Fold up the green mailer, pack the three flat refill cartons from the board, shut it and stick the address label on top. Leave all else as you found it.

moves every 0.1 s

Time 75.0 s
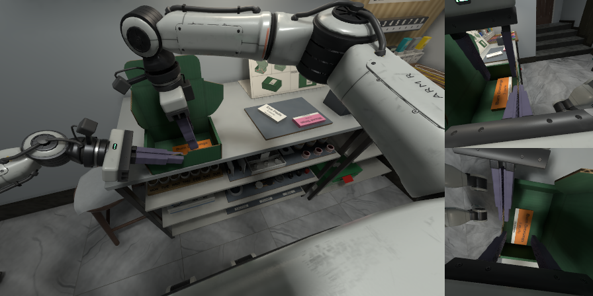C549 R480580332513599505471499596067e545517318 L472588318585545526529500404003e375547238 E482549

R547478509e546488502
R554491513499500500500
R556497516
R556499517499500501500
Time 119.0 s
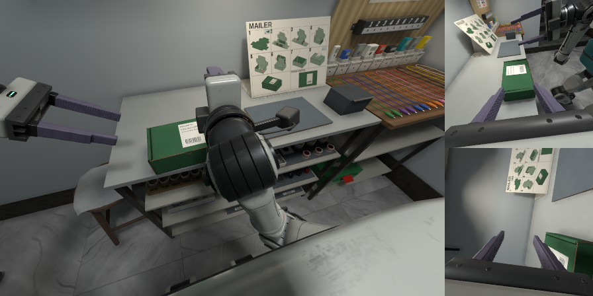C549 R496547339485520597507598480080e536602273 L437563322577558526532500405080e371533231 E482549

done
